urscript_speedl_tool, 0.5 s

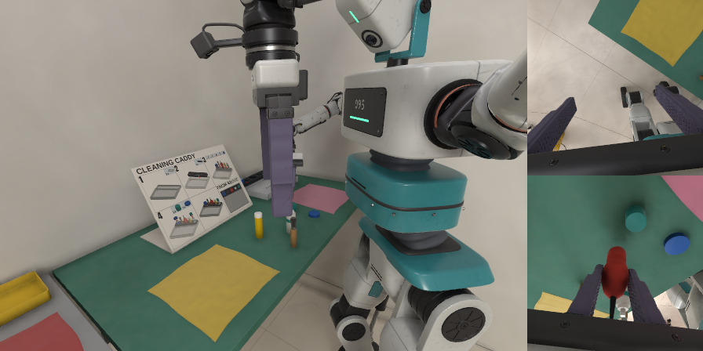R 67 389 913, -9 89 -45, 98 0 -20, 39. L 11 135 351, 0 100 0, -8 0 100, 128. Base. Camera 480, -1 32 95, 100 5 0

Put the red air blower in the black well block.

speedl(in_tool([0.138, -0.115, -0.110, 0.28, 0.00, 0.54]), a=5) # right
rq_move(199) # right
speedl(in_tool([0.000, 0.000, 0.000, 0.00, 0.00, 0.00]), a=5) # left
rq_move(0) # left
set_base([0.000, 0.000, 0.000])
